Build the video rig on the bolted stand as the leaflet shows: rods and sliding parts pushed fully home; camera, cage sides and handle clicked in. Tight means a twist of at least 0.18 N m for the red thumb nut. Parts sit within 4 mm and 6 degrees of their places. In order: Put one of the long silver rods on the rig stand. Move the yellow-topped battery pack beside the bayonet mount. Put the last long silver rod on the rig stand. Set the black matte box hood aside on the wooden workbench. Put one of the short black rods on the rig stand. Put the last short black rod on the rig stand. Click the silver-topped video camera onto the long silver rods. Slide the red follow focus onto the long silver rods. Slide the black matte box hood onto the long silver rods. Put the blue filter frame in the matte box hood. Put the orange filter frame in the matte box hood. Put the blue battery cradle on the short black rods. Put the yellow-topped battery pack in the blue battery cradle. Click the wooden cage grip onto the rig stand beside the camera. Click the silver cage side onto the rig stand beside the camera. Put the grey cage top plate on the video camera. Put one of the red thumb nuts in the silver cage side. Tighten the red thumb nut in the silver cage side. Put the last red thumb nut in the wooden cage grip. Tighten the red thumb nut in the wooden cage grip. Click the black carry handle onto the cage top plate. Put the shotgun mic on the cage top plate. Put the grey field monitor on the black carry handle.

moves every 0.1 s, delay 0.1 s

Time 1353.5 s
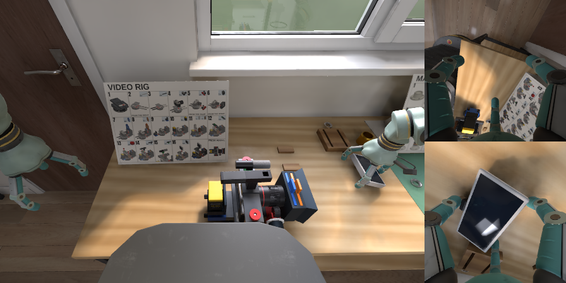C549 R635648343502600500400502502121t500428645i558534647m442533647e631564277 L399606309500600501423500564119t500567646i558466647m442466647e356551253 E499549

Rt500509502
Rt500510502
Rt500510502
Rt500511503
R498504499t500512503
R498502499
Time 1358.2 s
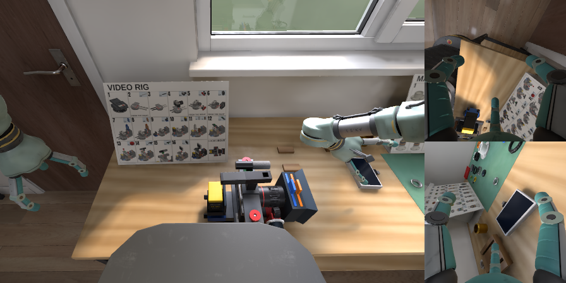C549 R627628343588547496453588502142t500418647i571541647m429541647e607552304 L399606308500600500423500564119t500567646i558466647m442466647e356551252 E499549

Rt500497499
hold
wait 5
R506509499
R512519499
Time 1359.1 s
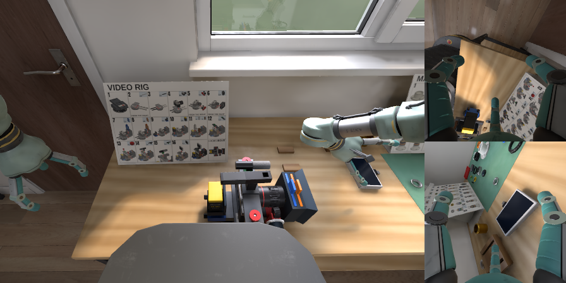C549 R628628343588547496453588502142t500414645i574543645m426543645e607552304 L399606308500600500423500564119t500567646i558466647m442466647e356551252 E499549

R516526498
R516525498
R515523498
R513519498
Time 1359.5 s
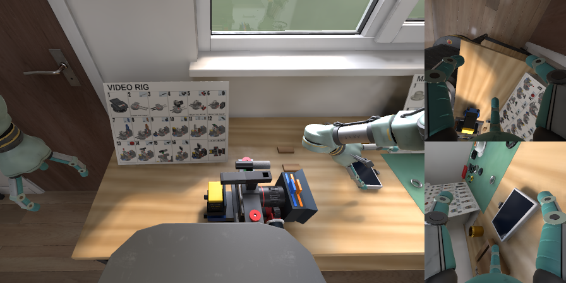C549 R632636343588547496453588502142t500414645i574543645m426543645e607558304 L399606308500600500423500564119t500567646i558466647m442466647e356550252 E499549

R508512498
R504505499
hold
Ri499501500m500501501
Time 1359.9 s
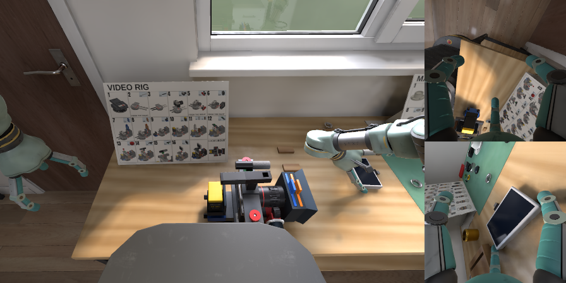C549 R635641343588547496453588502142t500414645i575542645m426542645e608563303 L399606308500600501423500564119t500567646i558466647m442466647e356550252 E499549

Ri498502500m500502501
Ri498503500
Ri497503500m501504500
Ri497504501m502504499
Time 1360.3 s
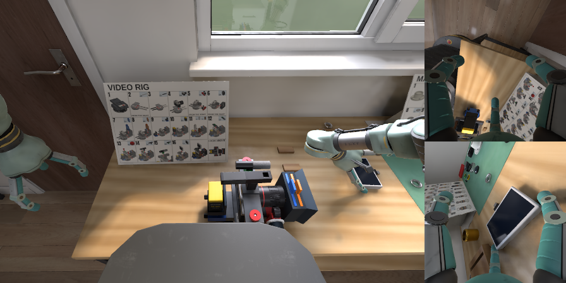C549 R635641343588547496453588502142t500414645i575542645m425542646e608563303 L399606309500600501423500564119t500567646i558466647m442466647e356551252 E499549

Rm501506497
Rt500508502i493496502m507497501
Rt500509501i492496501m507496501
Rt500507501i497498501m508495502
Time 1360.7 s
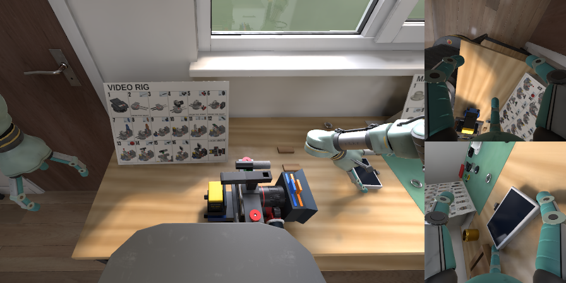C549 R635641343588547496453588502142t500419646i571541646m428541645e608563303 L399606309500600500423500564119t500567646i558466647m442466647e356551252 E499549

Rt500504500i501501500m501499501
R500499499
Rt500502500
Rt500502500
Rt500503500i500501500
Rt500508502i485493504m515493504
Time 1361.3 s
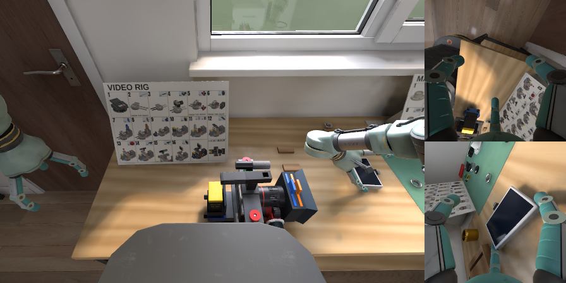C549 R635642343588547496453588502141t500426647i571540646m430539647e608563303 L399606308500600501423500564119t500567646i558466647m442466647e356551252 E499549

Rt500524504i463480506m537480505
Rt500541500i441467498m559467497
Rt500540497i435466493m565467492
Ri435473491m565474490
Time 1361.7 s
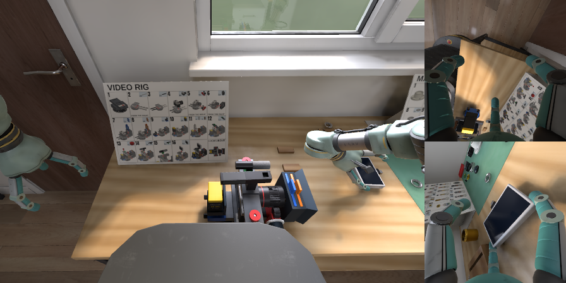C549 R635642343588547496453588502114t500450650i567528649m433528648e607563303 L399606308500600500423500564119t500567646i558466647m442466647e356550252 E499549

Rt500506499i437482493m562483492
Rt500492502i444490497m555490496
Rt500457502i489515500m511514500
Rt500468499i483513497m517513497
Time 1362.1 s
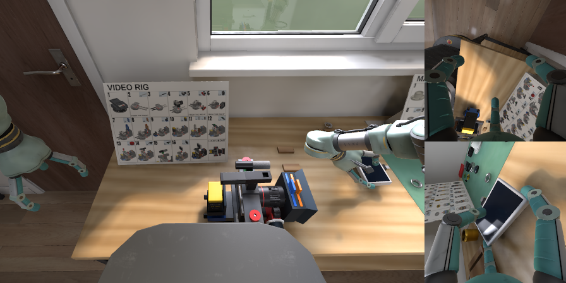C549 R635642343588547496453588502095t500471648i567516648m434516648e608563303 L399606308500600500423500564119t500567646i558466647m442466647e356550252 E499549

Rt500471497i489516496m512517497
Rt500486497i491510498m509511498
Ri490507500m511509500
Ri487506502m512505502
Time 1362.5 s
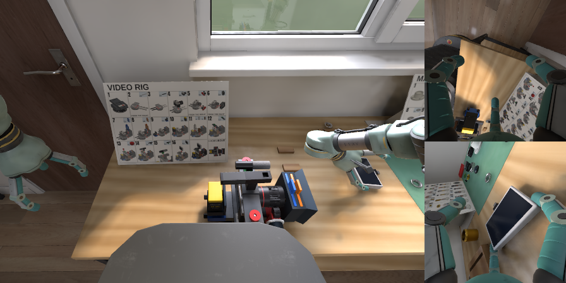C549 R635642343588547496453588502132t500432647i568536643m433537643e608563303 L399606308500600500423500564119t500567646i558466647m442466647e356550252 E499549

Ri486503503m513502503
Ri485500504m514500504
Ri484498505m515498505
Ri483497505m516496505
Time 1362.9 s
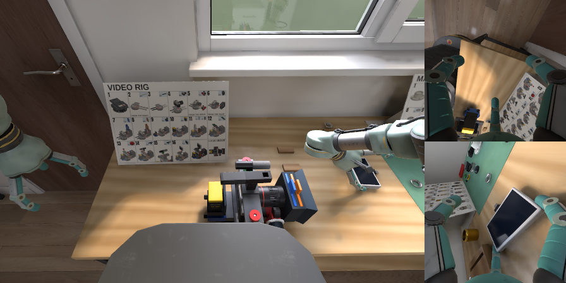C549 R635642343588547496453588502138t500428647i567542643m432542643e608563303 L399606309500600501423500564119t500567646i558466647m442466647e356550252 E499549

Ri482496505m517495505
Ri481495505m518495505
R501500498i480494505m520494505
R501500498i480494505m521494505
Ri479494504m522494504
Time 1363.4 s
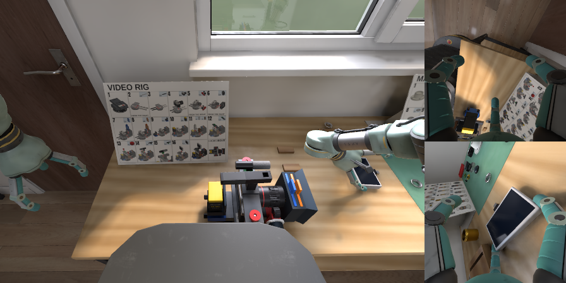C549 R635642343588547496453588502136t500428647i567540645m432540645e608563303 L399606308500600500423500564119t500567646i558466647m442466647e356551252 E499549

Ri478494504m523494504
Ri477494504m524494504
Ri476494504m525494504
Ri475494504
Ri474493504m526493504
Ri473493504m527493504
R500497499i472493504m528493504
R500488499i471493504m529493504
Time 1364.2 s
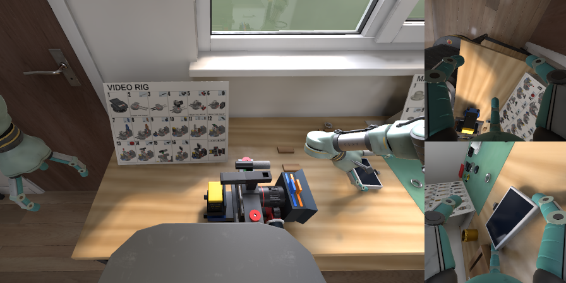C549 R635642343588547496453588502134t500428647i567537645m433537645e608563303 L399606308500600500423500564119t500567646i558466647m442466647e356550252 E499549

R500476499i470493504m530493504
R500468499i469492503
R500467499i468492503m531493503
R500477499i467492503m532493503
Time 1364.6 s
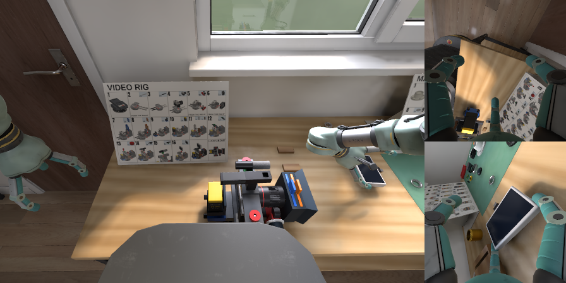C549 R635636343588547496453588502134t500428647i567537645m433537646e609558302 L399606308500600500423500564119t500567646i558466647m442466647e356550252 E499549

Ri467492503m533492503
R500496499i466492503m534492503
Ri465492503m535492503
Ri464492503
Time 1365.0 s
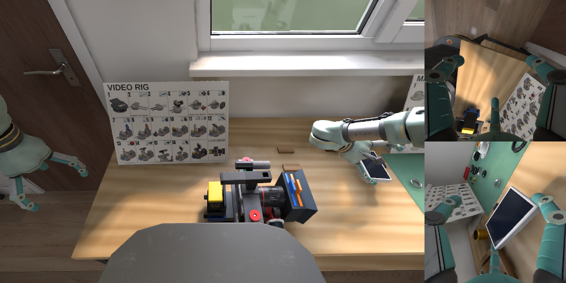C549 R635631343588547496453588502134t500428647i567537646m433537646e611554302 L399606308500600500423500564119t500567646i558466647m442466647e356551252 E499549

Ri463492502m536492502
Ri462492502m537492502
Rm538492502
Ri461492502m539492502
R498497498499499500500i460492502
R488490495491494502500i459491502m540491502
R474482491482488505500i458491501m541491501
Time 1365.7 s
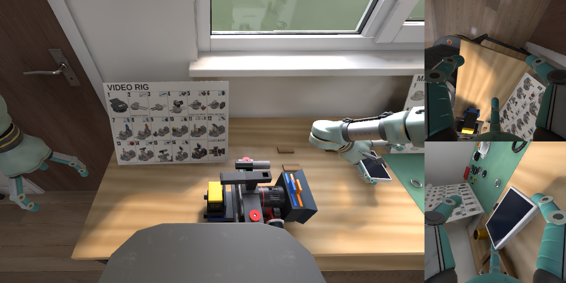C549 R635630343588547496453588501134t500428647i567537646m433537646e610554302 L399606308500600500423500564119t500567646i558466647m442466647e356550252 E499549

R460473487472482508500m542491501
R452467484466478509500i457491501
R448464483463475510500i456491501m543491501
R446464483462474510500m544491501
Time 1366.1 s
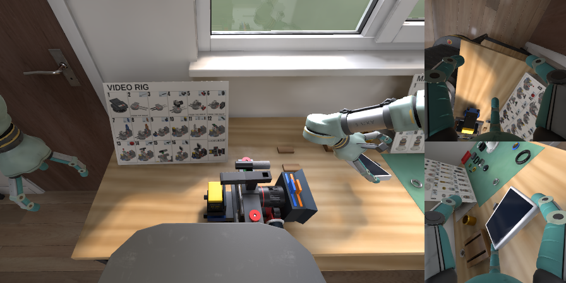C549 R621622339584554498449577462133t500428647i567537646m433537646e609544303 L399606308500600500423500564119t500567646i558466647m442466647e356550252 E499549

R446466482462473510500i455491501
R445467482463472509500m545491500
R445469482464471509500i454492500m546491500
R445470482466470510500
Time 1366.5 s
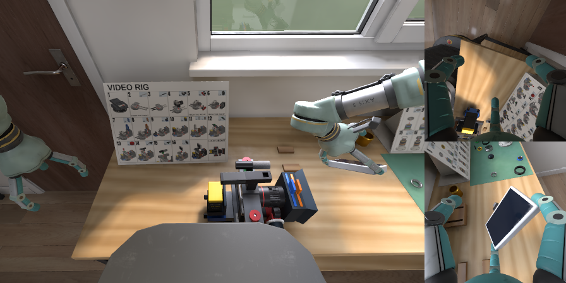C549 R602610333578563499463544418133t500428647i567537646m433537646e603529305 L399606308500600500423500564119t500567646i558466647m442466647e356550252 E499549

R449473483469472509500i453492500m547491500
R455475485472475508500i452492500
R461478487476477507500m548491500
R464480488479479507500i451492500
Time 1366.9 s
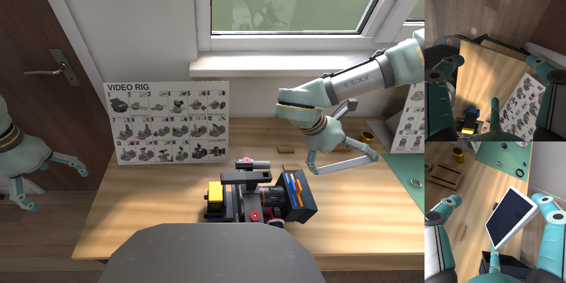C549 R584601327571570499492507401133t500428647i567537646m433537646e595519307 L399606308500600500423500564119t500567646i558466647m442466647e356551252 E499549

R466482488481479506500m549491500
R467482488482479506500i450492500
R469482489483479505500m550491500
R470483490484480505500
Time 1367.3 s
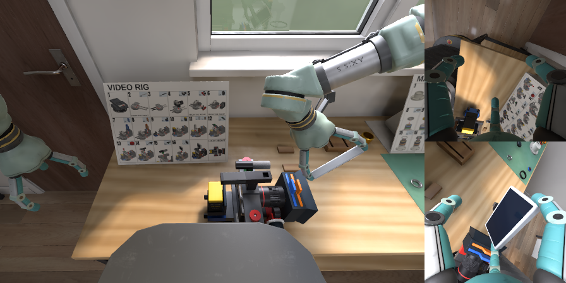C549 R571595323566575500518484403133t500428647i566537646m433537646e589512307 L399606308500600500423500564119t500567646i558466647m442466647e356550252 E499549

R471484490484481505500i449492500m551492500
R471484489484481505500
R467481488483479506500i449493499
R461479487480475507500m551492499
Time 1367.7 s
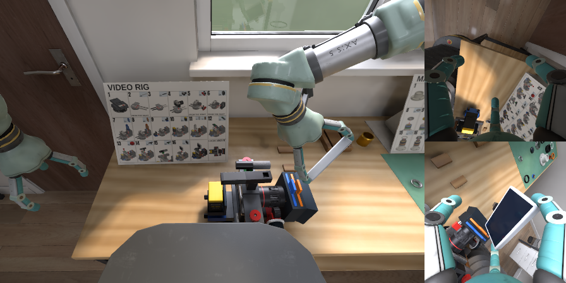C549 R560590320561579500542467415133t500428647i566536646m433537646e584507307 L399606308500600500423500564119t500567646i558466647m442466647e356551252 E499549

R453477485478469508500
R447477483477464508500
R445477481477462508500i449494499m552493499
R446478481478462508500
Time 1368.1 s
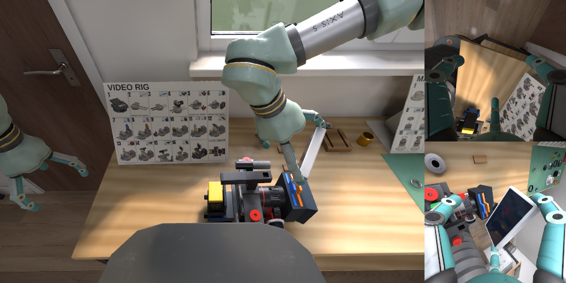C549 R543583315554584501572454448133t500428647i566537646m433537646e575501306 L399606308500600500423500564119t500567646i558466647m442466647e356551252 E499549

R451480483479465508500i448494499
R458484485482470507500
R472497490488480505500i448495499m552494499
R484510494493488503500
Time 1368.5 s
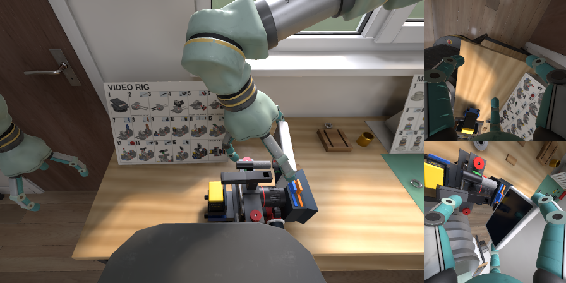C549 R526577310546589500589454494133t500428647i566537646m433537646e565497306 L399606309500600500423500564119t500567646i558466647m442466647e357551252 E499549

R494513497
hold
hold
Rm553495499
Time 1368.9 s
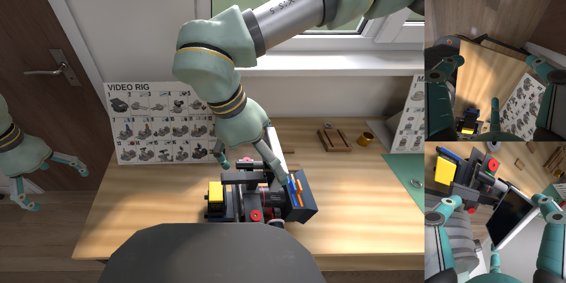C549 R523580309544590500590456502134t500428647i566537646m433537646e562500308 L399606308500600500423500564119t500567646i558466647m442466647e357551252 E499549

Ri447495499
hold
hold
R502499499
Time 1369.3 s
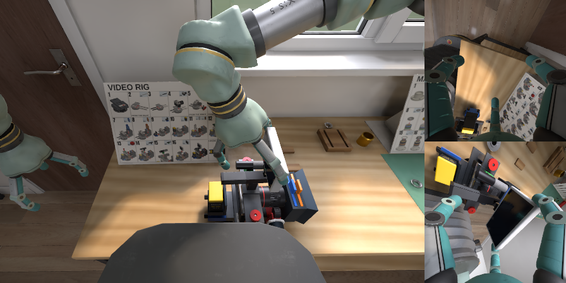C549 R523580309544590500590456501134t500428647i566538646m433538646e562500308 L399606309500600501423500564119t500567646i558466647m442466647e357551252 E499549

R502502498501498500500
R502505497501497500500
R502507497
R502506498
R501504498
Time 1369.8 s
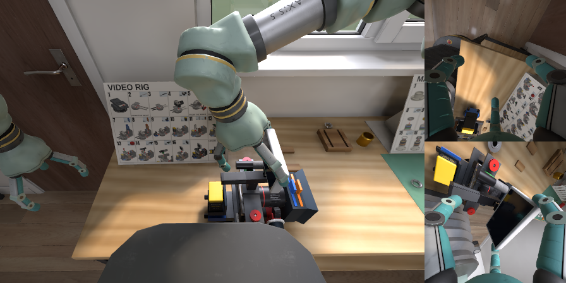C549 R523582309544590502590456503134t500428647i566538646m433538646e562501309 L399606309500600500423500564119t500567646i558466647m442466647e357551252 E499549

hold
hold
hold
R501501499i447494498
R502504499
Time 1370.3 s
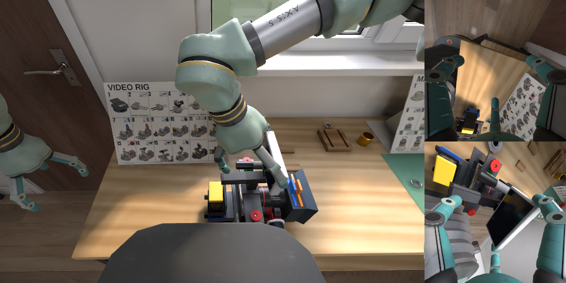C549 R523584308544590502590456503134t500428647i566538646m433538646e561502309 L399606308500600500423500564119t500567646i558466647m442466647e357551252 E499549

R502506499m553495498
R501506499
R501504499
hold
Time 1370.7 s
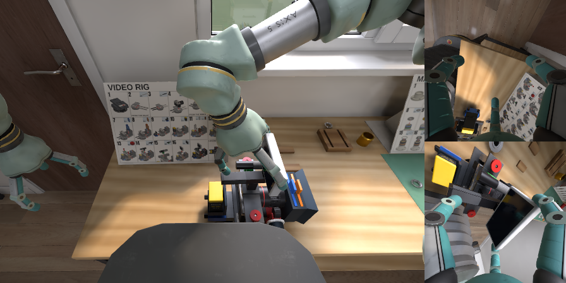C549 R523586308544590502590456504134t500428647i566538646m434538645e561503310 L399606309500600500423500564119t500567646i558466647m442466647e357551252 E499549

Ri447494499m553494499
hold
Ri447493499m553493499
R502500499500500500500
hold
Rt500493500i483500504m517499504
Rt500488499i508504499m492504499
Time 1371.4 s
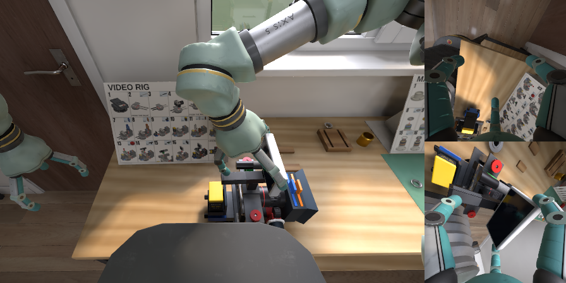C549 R523586308545589502589455504135t500428647i567539645m434539645e561503310 L399606309500600500423500564119t500567646i558466647m442466647e357551252 E499549

Rt500488499m493505499
Ri509504498m492505498
Rt500498499m495502498
Ri501500500m499499500
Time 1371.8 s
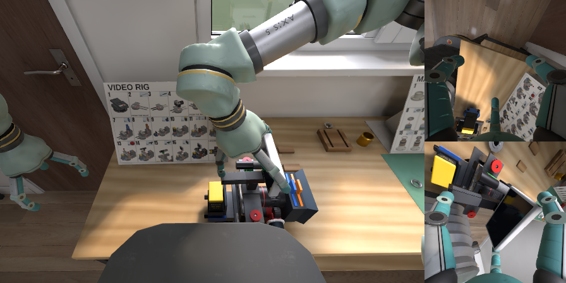C549 R523586308545589502589455504142t500415646i575543644m426544644e561503310 L399606309500600500423500564119t500567646i558466647m442466647e357551252 E499549

Ri497499501m501498501
hold
Ri498499501
hold
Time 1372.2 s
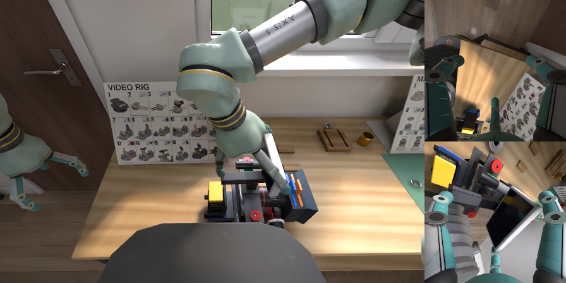C549 R523586308545590502589455504142t500415645i574543645m425543645e561503310 L399606309500600500423500564119t500567646i558466647m442466647e357551252 E499549

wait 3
R502499499
hold
hold
R499493499
R495487498
R490478498
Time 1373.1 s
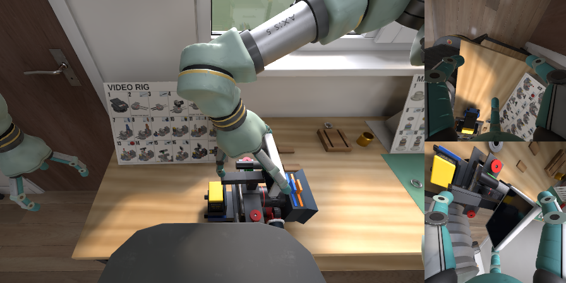C549 R523586308545590502589455504142t500415645i574543645m425543645e561503310 L399606309500600500423500564119t500567646i558466647m442466647e357551252 E499549

R487473498
R486471498
R488475499
R493483499
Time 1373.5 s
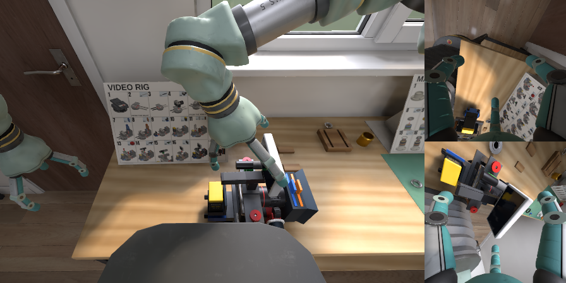C549 R519578308545590502589455504142t500415645i574543645m425543645e558498307 L399606309500600500423500564119t500567646i558466647m442466647e357551252 E499549

hold
hold
hold
hold
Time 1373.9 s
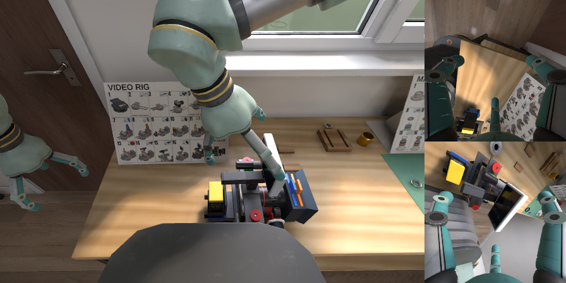C549 R517574308544590502589455504142t500415645i574543645m425543645e557495306 L399606309500600500423500564119t500567646i558466647m442466647e357551252 E499549

R512493499501502502500
R526486499503506503500
R542477500504510506500
R553474499505512507500
R560478500506514508500
